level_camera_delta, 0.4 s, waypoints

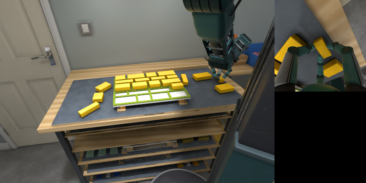R 486 479 845, 0 100 0, 47 0 -88, 37, tips 0 -25 152, 26 15 153, -22 13 152. Base. Camera 1404, -3 55 83, 100 5 0

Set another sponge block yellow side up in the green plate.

R455441488501492500485t500504499i490494496m505499498
